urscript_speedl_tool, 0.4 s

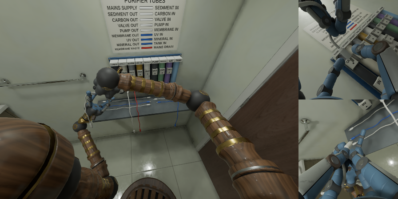R -267 393 499, -40 67 62, 17 72 -67, 5, tips 0 -8 182, 7 5 183, 0 17 175, -7 5 182. L -302 455 524, 61 -54 57, 79 34 -52, 28, tips 0 24 179, 153 0 150, 0 -24 179, -146 0 158. Base. Head 15 44. Camera 1586, 0 70 72, 100 0 0

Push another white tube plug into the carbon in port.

speedl(in_tool([0.000, 0.000, 0.000, 0.00, 0.00, 0.00]), a=5) # right
rq_move(255) # right
set_thumb([0.000, 0.000, 0.000]) # right
set_index([0.000, 0.000, 0.000]) # right
set_middle([0.000, 0.000, 0.000]) # right
set_ring([0.000, 0.000, 0.000]) # right
speedl(in_tool([-0.005, -0.006, 0.008, -0.01, -0.06, -0.01]), a=5) # left
rq_move(243) # left
set_thumb([0.000, -0.024, -0.011]) # left
set_index([-0.038, 0.001, 0.043]) # left
set_middle([0.000, 0.035, -0.016]) # left
set_ring([0.014, 0.000, 0.010]) # left
set_base([0.000, 0.000, 0.000])
set_head([0.00, 0.00])
